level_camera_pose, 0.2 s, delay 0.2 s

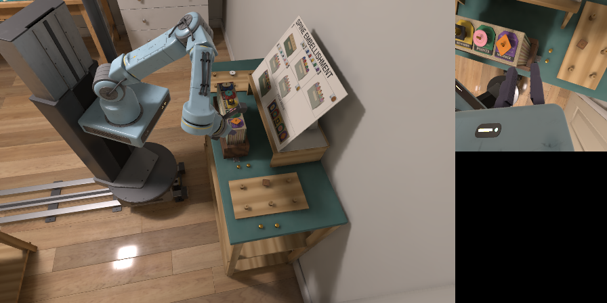R 39 666 525, 51 77 38, 59 0 -80, 24. Base. Camera 1670, 3 83 55, 100 -4 0
R510667381551577538559500420024 B500500500

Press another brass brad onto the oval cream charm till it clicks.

R514688373544577546572500431024
